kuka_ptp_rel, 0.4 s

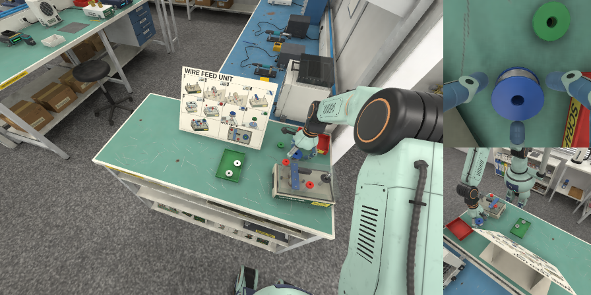R joints -5 46 82 0 44 42, 567 48 848, 0 1 -100, 79 -61 0, 68, tips 0 -42 146, 36 21 146, -36 21 146. Torso joints 284. Base. Camera 41 232 1525, 55 18 -82, 31 -95 0

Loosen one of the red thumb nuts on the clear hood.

PTP_REL {A1 0.07, A2 -8.40, A3 3.76, A4 -0.04, A5 4.40, A6 12.93}
GRIP(45.8)
SET_thumb({thumb_x 0.0, thumb_y 12.7, thumb_z 0.0})
SET_index({index_x -10.6, index_y -6.7, index_z 0.0})
SET_middle({middle_x 10.1, middle_y -6.1, middle_z 0.1})
